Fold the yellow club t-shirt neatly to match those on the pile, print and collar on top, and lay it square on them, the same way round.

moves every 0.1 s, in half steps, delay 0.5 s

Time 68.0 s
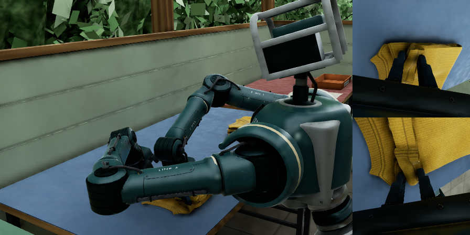C516 R508639514526588540548452573024e530565553 L476639534526588540548452574024e463592437

R492502488489500506500 L494504489491500506500
R490502486491500506500 L492504486491500506500
R490502486491500506500 L490502486491500506500
R490502486491500506500 L490502486491500506500
R490502486491500506500 L489502486491500506500
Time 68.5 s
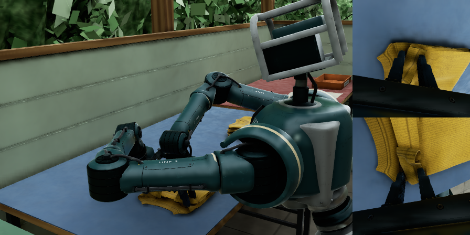C516 R507640512518594528552466579024e531565559 L474640532518594528552467579024e462588442

R491502484491500504500 L489502486491500506500
R491502484491500504500 L491502484491500506500
R489500484491500506500 L491502484491500504500
R489500484491502506500 L489500484491500504500
R489502484493502505500 L489500484493500505500
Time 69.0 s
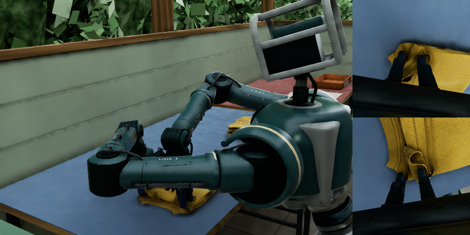C516 R504641509512597519553477582024e531566561 L472641528512597520553477581024e462586442

R489502484493500505500 L489502482493500505500
R489500484493498505500 L489502484493500505500
R490500486493500505500 L490500486491500504500
R490498486493500505504 L490498486491500504504
R492492488493500505500 L492492488495500505500
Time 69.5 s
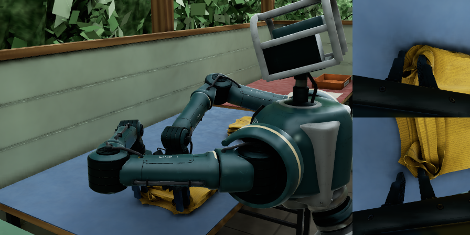C516 R501641504507599511555487583024e531567562 L469641524507599511554486583024e462584442

R494484491495500503505 L494484491495500503504
R496472491495500503500 L496472491495500503500
R496462491495500503504 L495462493495500503504
R495452493 L495454493e502470498
R497452495498500502500 L495452495496502501500
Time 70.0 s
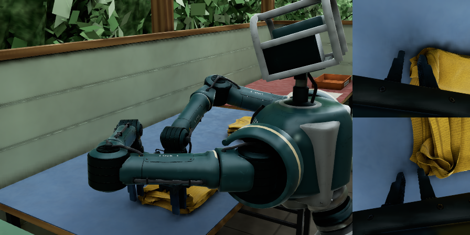C516 R498641500503600505555494584028e531568562 L466641520503600504554495584028e463583442

R498468498 L497468495
hold
hold
hold
R504500519501500504490 L519500510498500498490
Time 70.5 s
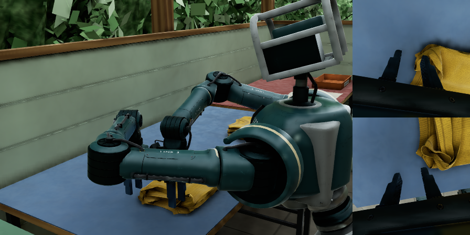C516 R497631498500600501555499584036e532563562 L465631518501600501555499584036e463577442

R509502540503500507478 L537500519495500493478
R513500549505500507500 L544500525493500493500
R512500545507500507478 L541502522495500493475
R512502541506500509500 L537502521496500491500
R513502539505500507500 L534502523496500491500
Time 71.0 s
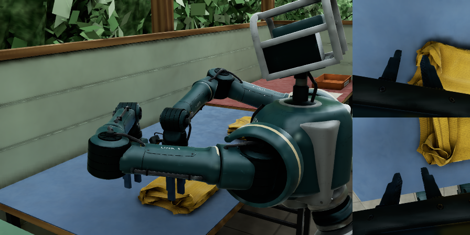C516 R497629498500600501555500584036e533562564 L465629517500600500555500583036e463576443

R515502538505500507500 L532502524496500491500
R516502536507500507500 L528502524495500493500
R518506534505500507500 L525504527495500493500
R518508532503500505500 L523508531497500495500e507500538
R520512532503500505500 L523514531497500495500e509500540
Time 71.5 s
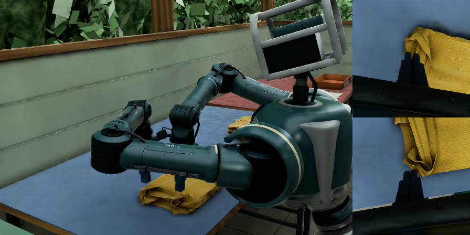C516 R500629510492600505555500584000e539559573 L476629524508600495555500583000e463577453

R519516528503500505500 L519516530497500495500
R516518523503500505500 L514518525497500495500
R509518516504500503500 L509518516499500496500
R505520507502500502500 L505520507
R502520502 L502520502
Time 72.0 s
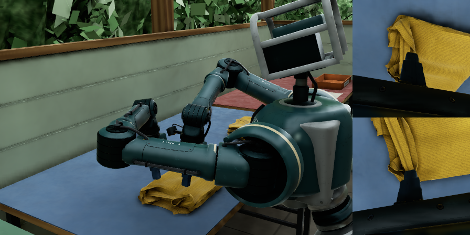C516 R505631520486599509555500584000e544557581 L483631531514599491555500583000e465577463

R500520500 L500520500500500500500
R500522500 L500520500
R500518500 L500518500
R500514498 L500514500
R499508496 L499510496
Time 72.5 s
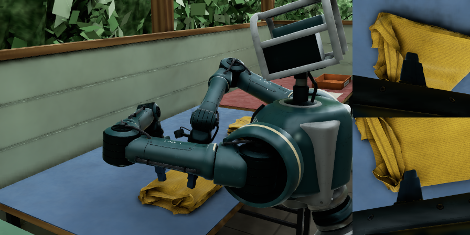C516 R508636524483598511555500584000e545558583 L486636536517598489555500583000e466581468

R495504493 L496506491
R492504488 L490504486
R489504484 L489502484
R487502481 L487502481
R486502479 L486502479
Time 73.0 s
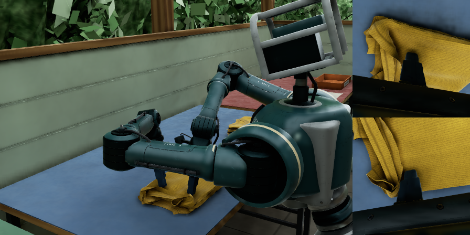C516 R508640524483598511555500584000e544560583 L486640536517598489555500583000e466583467

R486502477 L486502479
R488500477 L487502481
R488500479 L487500481e496494479
R486502477 L488500479e497490483
R484502477 L488502479e497494483
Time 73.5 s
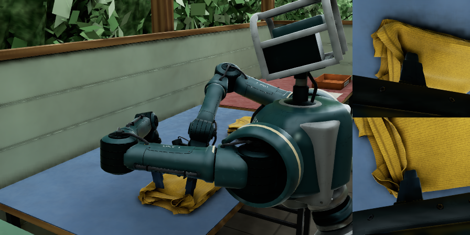C516 R506641520483598511555500584000e540562578 L483641532517598489555500583000e464584462

R485500475 L487502481e497502483
R483500474 L485500481
R484502477 L486500479
R486502477 L487500481
R488500479 L489500484
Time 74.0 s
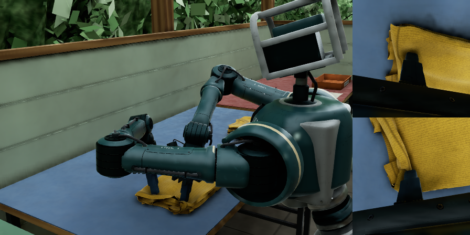C516 R502642514483598511555500584000e537563573 L480642526517598489555500583000e463583457

R487500481 L491502484
R489498484 L490500486
R492492486 L492492488
R494484491 L494484491
R494474491 L494474491
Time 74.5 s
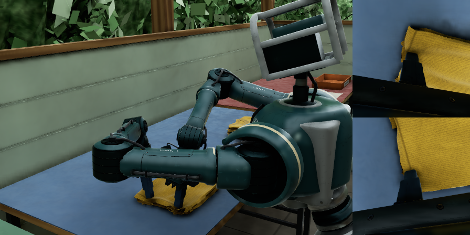C516 R498642507483598511555500584000e533564566 L476642521517598489555500583000e463583452

R493464493 L495462493
R495456493 L495454493
R497456495 L497456495
R498470498 L496472497
hold
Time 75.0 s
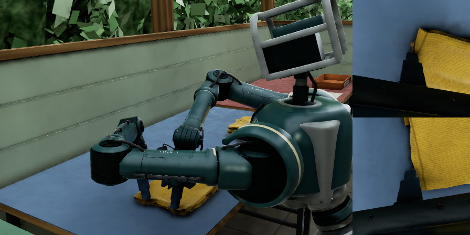C516 R495639504483598511555500584000e533563563 L474640518517598489555500583000e463582448

L500500498
hold
R502500502 L502500502
R508498512498500500500 L505498515500500502500e501492515
R518496522496500499514 L511494529499500504514e503488529
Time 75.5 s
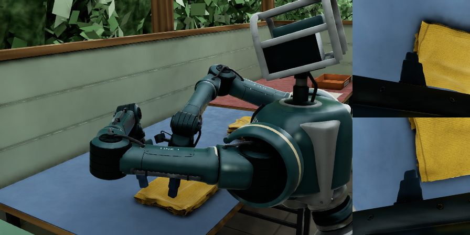C516 R494630502482598511555500584000e534560563 L473630516517598489555500584000e463579447

R525494531494500499500 L517492538498500508500e505486540
R528492536492500498520 L518494542498500508520e507488548
R531492541493498497500 L520494547498500508500
R534494545493498497510e534494557 L523494551498502508510
R538496548490500498500 L526496556498502510500
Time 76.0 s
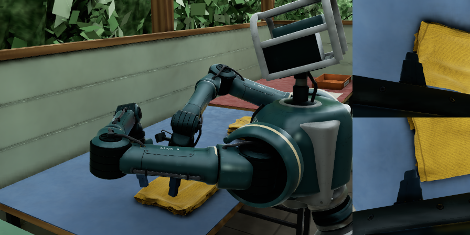C516 R495630504483598510555501584000e535559566 L474630518516598489555500584000e463577450

R538496548490500498506 L526498556498502510506
R539498550491498496500 L527498558498500510500
R541500553490498498505 L529500559498500510505
R540502555490500498500 L531502559498500510500
R539504552490500498500 L529504559496500509500e536494566
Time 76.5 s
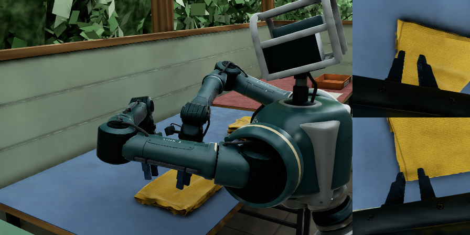C516 R504628515484599503554506584026e544558582 L479628531509599487556506583026e466574465

R537506550490500498500 L528506556496500509500e540492565
R537508552492500498500 L528508554498502510500e541496561
R535510550492500498500 L529510552498502510500
R534512547492500500500 L527512550498500508500
R530512545492500500500 L526512546498500508500
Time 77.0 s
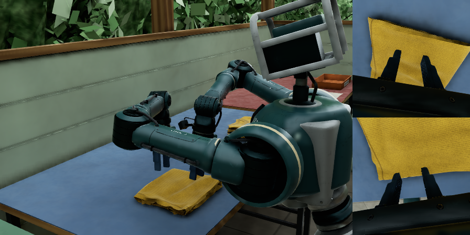C516 R515628529486599493554514583038e559562599 L487628547500599484555513583037e474573484

R527512540492498498500 L523512539498500508500
R524510533494498499500 L520512534499500506500
R519510528496500499500 L517510530497500504500
R511506516 L511504516499500504500
L503502505
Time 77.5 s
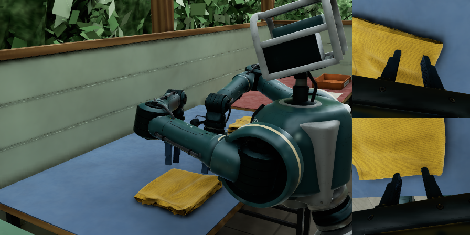C516 R525630542486598484553521582038e578569611 L495630561491598481554520582037e486574499

hold
hold
R500506500e496496497 L500506500
R498514500e496500499 L500512500
R498520500e494506499 L498520498
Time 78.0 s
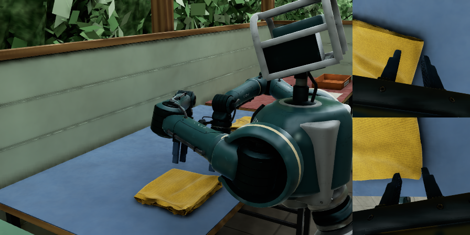C516 R530633549487597480553524581038e587572615 L499633568487597480553524581037e493576506

R498522500 L500522498
R498524500 L500524498
R498524502 L500524498
R498524502 L498524498
R498524500 L498522500
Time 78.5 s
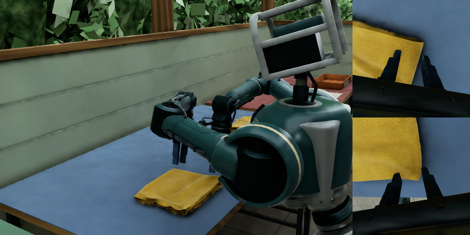C516 R530635549487597480553524581038e586573615 L499634568486597480553524581037e492577505

R498520500 L498520500e500506500
R500516500 L498516498e500504502
R500510500 L500508498
hold
hold
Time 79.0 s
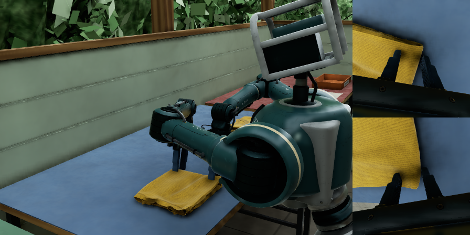C516 R529641549487597480553524581038e585576615 L499641568486597480553524581037e492580505

hold
R498498500500500500495 L498500500500500498495
R496498497502500498491 L496500497502500498491
R497500495 L497500495502500498500
R497500495502500498494 L497500495502500498494
R497500495502500498500 L497500495502500498500
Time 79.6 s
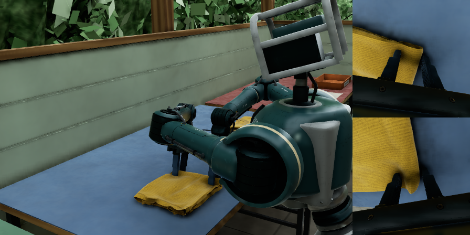C516 R529644549487597480553524581038e584577615 L498644567486597480553524581037e491581505

R497500495502500498495 L497500495502500498494
R497500495502500498500 L497500495502500498500
R497500495502500498495 L497500495502500498495
R497500495502500498500 L496500497502500498500
R497500495503500496493 L496500497503500496493
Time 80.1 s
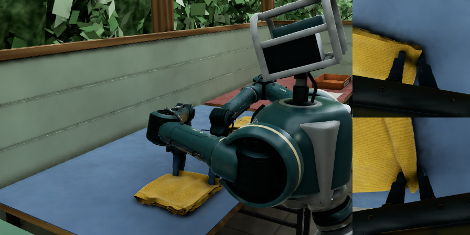C516 R528644548488598482553521582023e581577614 L498644566488598482553522582023e489581503

R497500495503500496493 L497502495503500496493
R497502495502500498500 L497502495502500498495
L498502498502500500495
hold
R500502500
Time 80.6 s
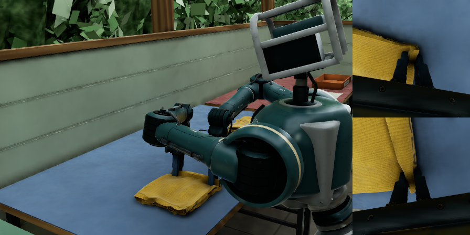C516 R527644546490598484554518582008e578576613 L497643565490598484554519582009e487581501

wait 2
R500496500 L498498500
R500490498502500498500 L498492500500500498500
R498484498 L498486498502500498500
R498480498502500498500 L498482498502500498500
R499476496 L498478498502500498500
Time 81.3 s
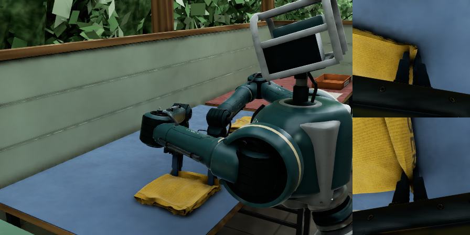C516 R527643546491599486554517582008e576575612 L497643565490598486554517582008e485580500

R497474493502500498500 L497474495502500498500e494480491
R497472493503500496500 L495470493504500499500
R495468493503500496500 L495468493
R494464491502500498500e490468488 L495466493503500496500
R494460491504500499500e487468485 L492460490503500496500
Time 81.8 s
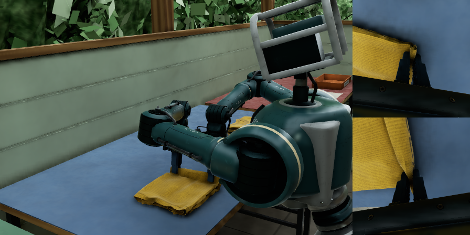C516 R527639545492599487554515583008e575572611 L496639564492599487554515583007e484579498

R492458486505500497500e484474487 L490456486505500497500
R493456484503498496500e483474482 L490456486
R491454484503498496500 L490454486502500498500
R491454484505500497500 L489454484503500496500
R489456484 L489456484505500497500
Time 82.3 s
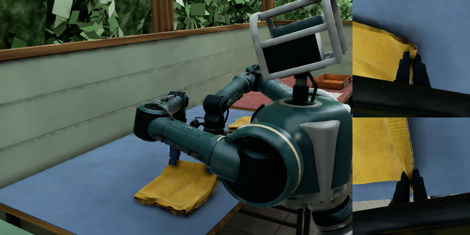C516 R525630543493599491555512583008e572566608 L495630562494599490554512583007e481573494

R489458482502500498500 L487458481504500499500
R489460482503500496500 L489458482502500498500
R487462481505500497500 L487460481503500496500e492476476
R487462481 L485462481
R488464479502500498500 L487464481504500499500
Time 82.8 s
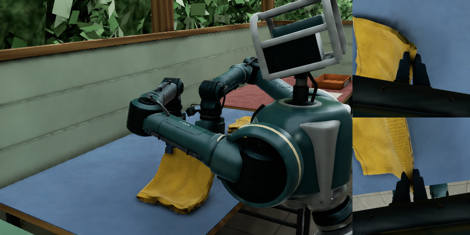C516 R522617539496600494555507583008e567558603 L492617558496600494554507584007e478568488

R487466481502500498500 L487466481504500499500
R489470482503500496500 L487468481
R489472482502500498500 L487472483502500498500
R489474482502500498500 L489474484
R491476484502500498500 L489476486502500498500
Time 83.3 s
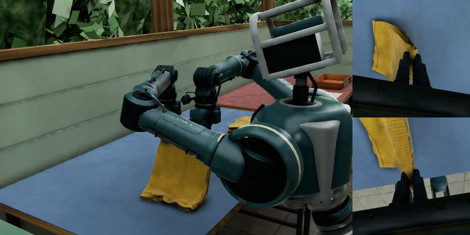C516 R519607534498600497555504583008e562552597 L489607553498600497554504584007e475563481

R492480486 L492480488
L495488493
R498498498
hold
hold
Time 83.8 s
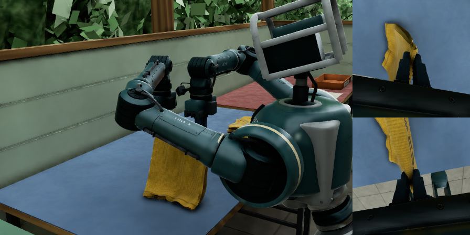C516 R516599529500600499555500583008e558548591 L485599548499600499555501584007e474560476

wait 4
R500498500
R500490500e500488498 L500492500e498488498
R500478500e500474498 L500478500e498474498
R502464498e500460498 L500462500e498462498
R502452498e500454498 L500452500e500456498
R500444500e501452496 L500444500e502452500
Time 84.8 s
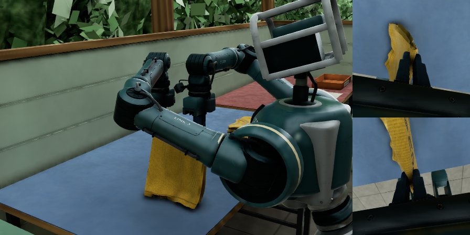C516 R515598528500600500555500583008e558547590 L485598547499600500555501584007e473560475

R500450500e500456498 L500450500e502456500
R500458500e498458498 L500458500e500458498
R500458500e498458498 L500460500e500458498
R500460500e498460500 L498460500e498460498
R500456500e500458500 L498456500e500458500
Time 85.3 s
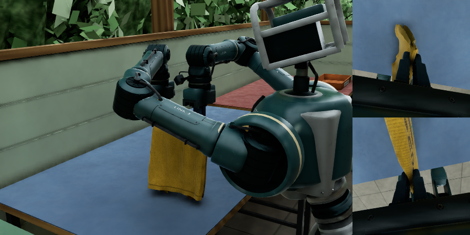C516 R515588528500600500555500583008e558536589 L485588547499600500555501584007e474549475

R500460500e500458500 L500460502e500460500
R502460500e500458500 L502460502e500460500
R502466500e498460500 L500464500e498460498
R500476500e496468501 L500476500e497468495
hold
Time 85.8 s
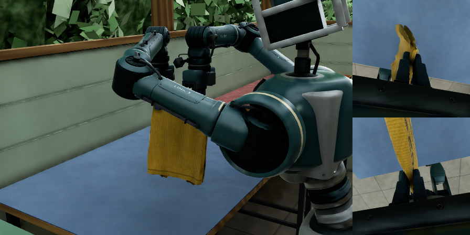C516 R515576528500600500555500583008e558525589 L485576547499600500555501584007e474538475

hold
hold
hold
hold
hold
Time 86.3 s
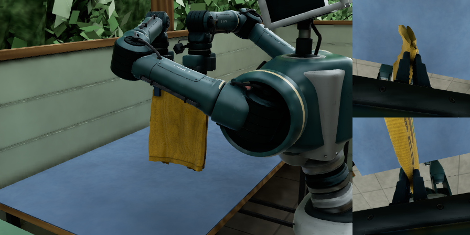C516 R515567528500600500555500583008e558516589 L485568547499600500554501584007e473529475

hold
hold
hold
hold
hold
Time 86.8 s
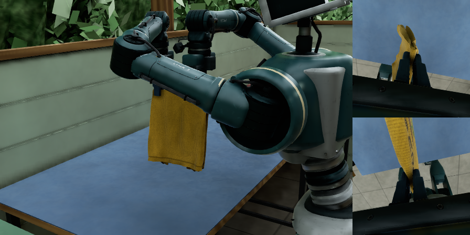C516 R515568528500600500555500583008e558516589 L485568547499600500555501584007e473529475

hold
hold
hold
hold
hold
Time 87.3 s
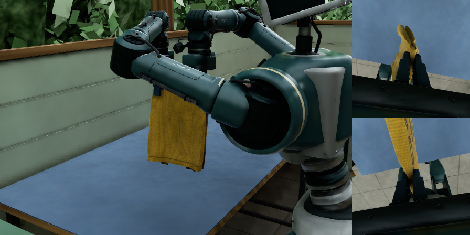C516 R515568528500600500555500583008e558516589 L485568547499600500555501584007e473529475

hold
hold
hold
hold
hold
R497500506502492498500 L494498501502496498500
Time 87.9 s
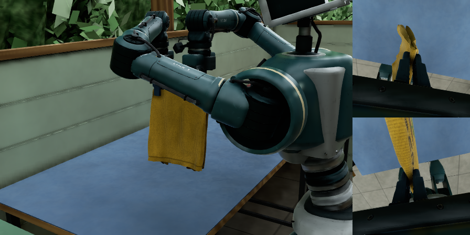C516 R515568528500600500555500583008e558516589 L485568547499600500555501584007e473529475

R492500511504486499500 L487498504505490497500
R489500514502486498500 L481498504505486497500
R488498518502486498500 L479498504502486498500
R488498522504484499500 L479498504502484498500
R488498522504484499500 L479498502504482499500
R486498522504482499500 L475498501504482499500
R485498524504480499500 L475498503504482499500
R485498526504480499500 L475498503504480499500
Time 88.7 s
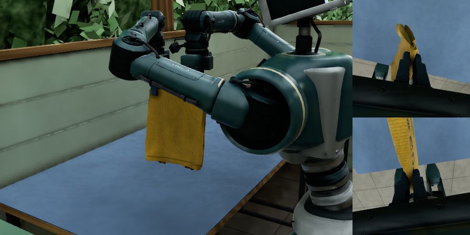C516 R513568531501600502546498589008e557518590 L481567548501600502547497588007e473530474

R482498529504480499500 L475498503504478499500
R480498529504478499500 L475498503504478499500
R480498529504478499500 L473498503504478499500
R480498531506478499500 L473498503506476499500
R477498532506478499500 L473498503506476499500e500494492
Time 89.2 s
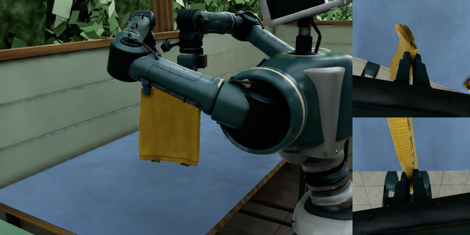C516 R509567537502600506530494595008e557520591 L475567548502600506531493595007e472531472

R476498532506476501500 L473498503506476499500
R476498532506474501500 L473496503506476501500
R473496534506476501500 L475496503504474501500
R473498534506476501500 L475498503504474501500
R471498535506474501500 L475498503506474501500
